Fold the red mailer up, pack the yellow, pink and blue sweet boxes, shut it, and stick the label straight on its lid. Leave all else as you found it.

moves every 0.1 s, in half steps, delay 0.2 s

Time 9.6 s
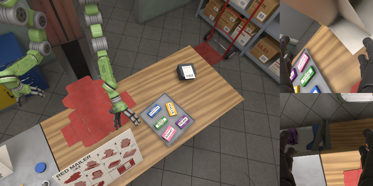C562 R337759371500600500588500547126t518426647i518574647m482574647r482426647e350718443 L495749328542549424426567503126t518574647i518426647m482426647r482574647e446714450

L579456556464502458500
L577454569463500464500
L564450575461502467500
L551434570461506467500
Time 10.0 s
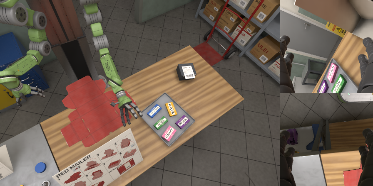C562 R337759371500600500588500547126t518426647i518574647m482574647r482426647e350718443 L505741335545515412457590493126t518574647i518426647m482426647r482574647e445721460

L535400549459514467500
L518368521459524467500
L501360507466532466500
L487378507475538466500
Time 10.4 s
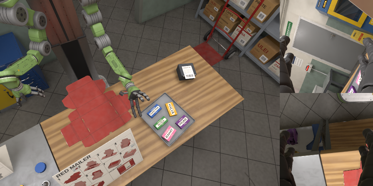C562 R338759371500600500588500547126t518426647i518574647m482574647r482426647e350718443 L515725348539479411478592468126t518574647i518426647m482426647r482574647e447725466

L478404511484542466500e545472476
L474428515495542468500e545470479
L472452519504540471500e543472483
L477476522514538474500e543476487
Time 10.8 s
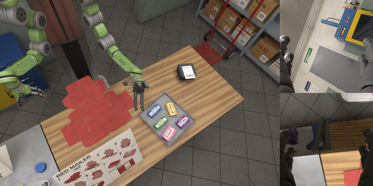C562 R338759371500600500588500547126t518426647i518574647m482574647r482426647e350718443 L513699350507455411490589455126t518574647i518426647m482426647r482574647e455721462

Re500502500 L482492525523536474500e544472490
L489508528528532477500
L497520530532526479500
L503528531534522480500
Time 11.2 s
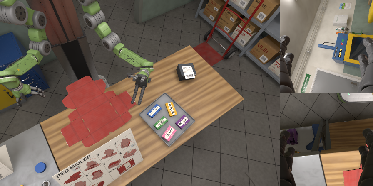C562 R338759371500600500588500547126t518426647i518574647m482574647r482426647e350718443 L507693354473466410497594465126t518574647i518426647m482426647r482574647e464715459

L509530534535518482500
L514532537535514485500
L518532539533510489500
L520530538531506489500
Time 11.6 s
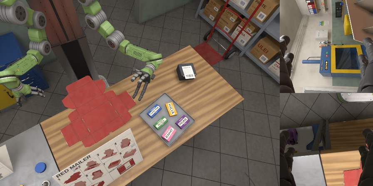C562 R338759371500600500588500547126t518426647i518574647m482574647r482426647e350718443 L507699361455493411507599489126t518574647i518426647m482426647r482574647e471710459

L519524536528504490500
L519522533525502491500
L515518526522502494500
L514512521516502495500
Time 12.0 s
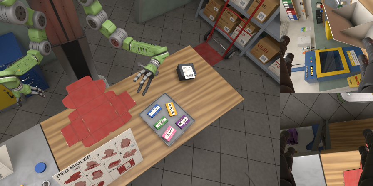C562 R338759371500600500588500547126t518426647i518574647m482574647r482426647e350718443 L512707369451518415515598512126t518574647i518426647m482426647r482574647e476707460

L509508516511500497500
L503506511
hold
hold
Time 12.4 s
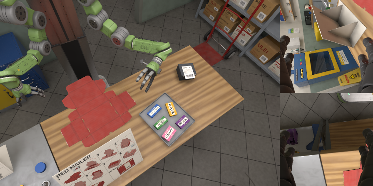C562 R338759371500600500588500547126t518426647i518574647m482574647r482426647e350718443 L515711374451530418518595524126t518574647i518426647m482426647r482574647e478705460

hold
hold
hold
L495496502
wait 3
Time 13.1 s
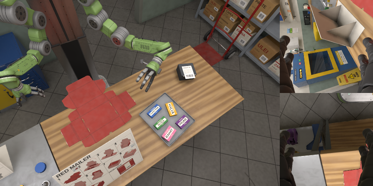C562 R338759371500600500588500547126t518426647i518574647m482574647r482426647e350718443 L515711375451530418518595524126t518574647i518426647m482426647r482574647e478705461

R497500501
R496502500499500502500
R491504500500498504500
R485506499500496509500
R479508498500496513500
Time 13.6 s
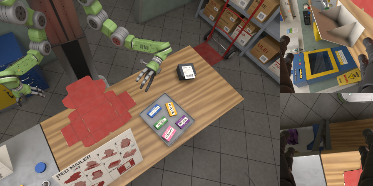C562 R337759371499600500588501548126t518426647i518574647m482574647r482426647e350718443 L515711375451530418518595524126t518574647i518426647m482426647r482574647e478705461

R474510497500496516500
R471512496500494521500
R464512492498492524500
R461510488497490526500
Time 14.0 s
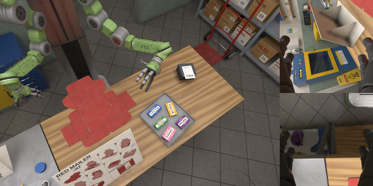C562 R332761370488599500586510551126t518426647i518574647m482574647r482426647e350719443 L515711375451530418518595524126t518574647i518426647m482426647r482574647e478705461

R459508483497488530500
R458508477495484534500
R456504472493482537500
R460500465491478538500
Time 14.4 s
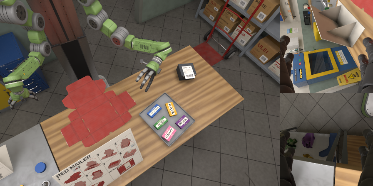C562 R323763366468595497577528557126t518426647i518574647m482574647r482426647e350721443 L515711375451530418518595524126t518574647i518426647m482426647r482574647e478705461

R463494455490476540500
R469490447487472541500
R480486439484466542500
R494480431482462542500
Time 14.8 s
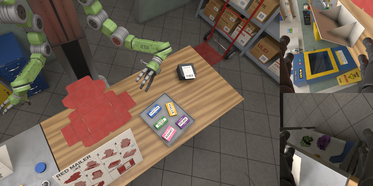C562 R314762357444581484555551566126t518426647i518574647m482574647r482426647e349723443 L515711375451530418518595524126t518574647i518426647m482426647r482574647e478705461

R512478423481458540500
R532478420479452539500
R554478418478446536500
R579482417477440533500
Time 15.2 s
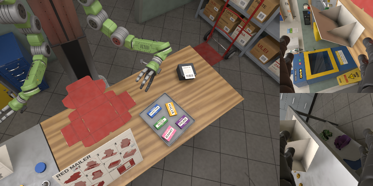C562 R315758340431558456516571569126t518426647i518574647m482574647r482426647e348725444 L515711375451530418518595524126t518574647i518426647m482426647r482574647e478705461

R605488423479432530500
R632494433480426528500
R662496444480420528500
R698498461482412529500
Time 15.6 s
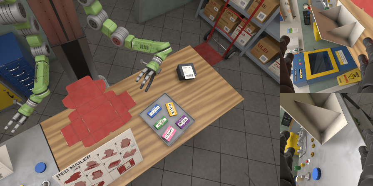C562 R334753322448533421469579553126t518426647i518574647m482574647r482426647e346727445 L515711375451530418518595524126t518574647i518426647m482426647r482574647e478705461

R738500485482402533500
R762512516485396535500
R749532539495400531500
R701548540507412520500
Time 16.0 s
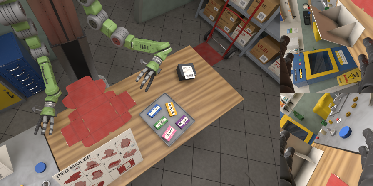C562 R389754315512514402426567501126t518426647i518574647m482574647r482426647e345728443 L515711375452531418518595524126t518574647i518426647m482426647r482574647e478705461

R636550526520430509500
R586540513528444499500e537440440
R566530513535448494500e520470463 Le501494498
R562524520541444495500
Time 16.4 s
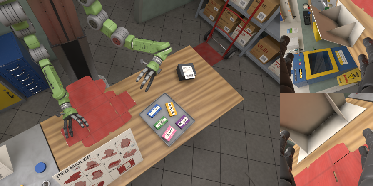C562 R421762321552523418427561471126t518426647i518574647m482574647r482426647e349723435 L515711375451530418518595524126t518574647i518426647m482426647r482574647e478705461

R557498521538446498500
R557460524524448497500
R559438530518448501500
R553432533514448508500
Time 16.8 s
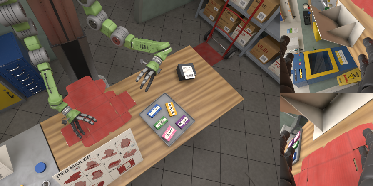C562 R435763326579536450443572461126t518426647i518574647m482574647r482426647e354719425 L515711375452530418518595524126t518574647i518426647m482426647r482574647e478704461

R540434535511452517500
R521442532512456525500
R502452526511462531500
R485458519509468534500
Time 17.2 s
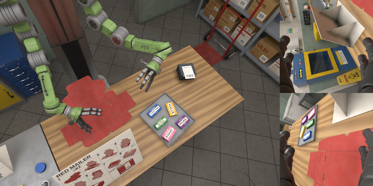C562 R446751334587546484452572449126t518426647i518574647m482574647r482426647e358712415 L515711375451530418518595524126t518574647i518426647m482426647r482574647e478704461

R471462512509474539500
R460464503505480541500
R452464497502486542500e519438465 Le501502498
R444462490501492544500e517444468 Le501504498
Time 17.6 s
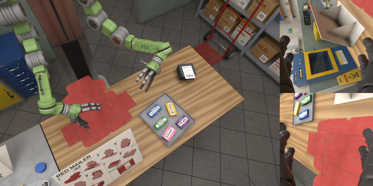C562 R442744338573568505446562443126t518426647i518574647m482574647r482426647e363703406 L515711375451530418518595524126t518574647i518426647m482426647r482574647e478704461

R441462484498496542500e515458472 Le501504498
R438462480496498541500e516468475
R438462480496500541500e514470478 Le504500497
R440462481495502538500e512472482 Le503502499
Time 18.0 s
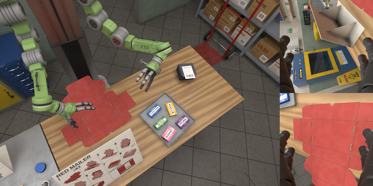C562 R430737336548587508433543439126t518426647i518574647m482574647r482426647e366693400 L515711375452530418518595524126t518574647i518426647m482426647r482574647e478705461

R441466484495504534500e510474485 Le504490497
R445470488495504531500e509480487
R450474491494502528500
R456480492496502525500
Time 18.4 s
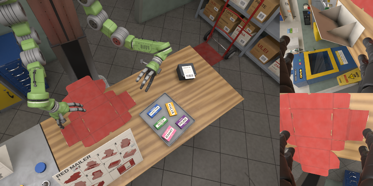C562 R417730332523597504423521439126t518426647i518574647m482574647r482426647e368687397 L515711375451530418518595524126t518574647i518426647m482426647r482574647e478705461

R463482493498502521500
R468484496498502517500e507492492
R476488498497500514500e503504495 Le502494496
R483492498499500511500e506496494 Le501494498
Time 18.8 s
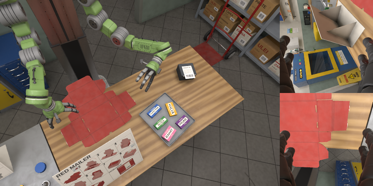C562 R407726330505600501420504440126t518426647i518574647m482574647r482426647e369683396 L515711375451530418518595524126t518574647i518426647m482426647r482574647e478705461

R489494499
hold
hold
hold
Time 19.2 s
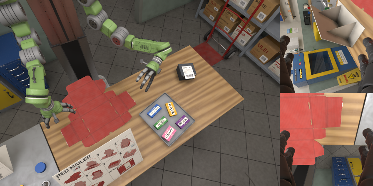C562 R405725329500600500420500440126t518426647i518574647m482574647r482426647e370683395 L515711375451530418518595524126t518574647i518426647m482426647r482574647e478705461

hold
hold
R495498504
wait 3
R497500501e502504496 L497500501e504500497
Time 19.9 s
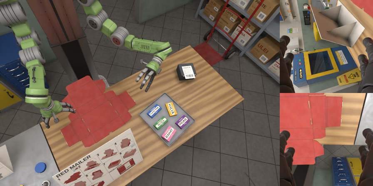C562 R404725330500600500420500440126t518426647i518574647m482574647r482426647e370683396 L515711375451530418518595524126t518574647i518426647m482426647r482574647e478705461

R497508501e502512496 L497508501e504506497
R497518501e502520496 L497518501e504518497
R497530501e501528498 L497528501e504528497
R497540501e501536498 L499538502e501532498
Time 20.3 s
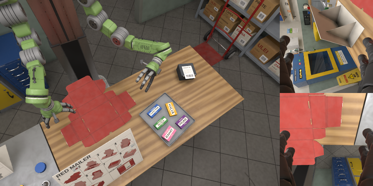C562 R404726330500600500420500440126t518426647i518574647m482574647r482426647e370684396 L515713375451530418518595524126t518574647i518426647m482426647r482574647e478705461

R497538501e501536498 L499536502e501530498
R497530501e501532498 L496530503e501530498
R498528504e501530498 L496528503e501530498
R498528504e501530498 L496528503e502530496
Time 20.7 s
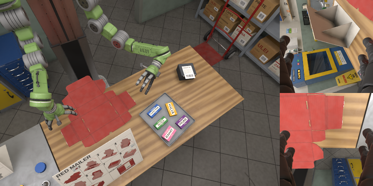C562 R404734329500600500420500440126t518426647i518574647m482574647r482426647e369691396 L515720374451530418518595524126t518574647i518426647m482426647r482574647e478712461

R497530501e501532498 L497530501e502530496
R497530501e502532496 L497528501e504530497
R497530501e501532498 L497530501e504530497
R497528501e501530498 L497528501e504530497
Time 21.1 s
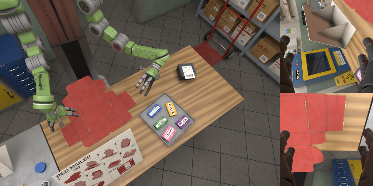C562 R404741330500600500420500440126t518426647i518574647m482574647r482426647e370698396 L515727375451530418518595524126t518574647i518426647m482426647r482574647e477719461

R497532501e501532498 L497530501e501530498
R498530504e501532498 L496528503e501530498
R498528504e503530499 L496528503e503530499
R497528501e501528498 L499528502e504530497
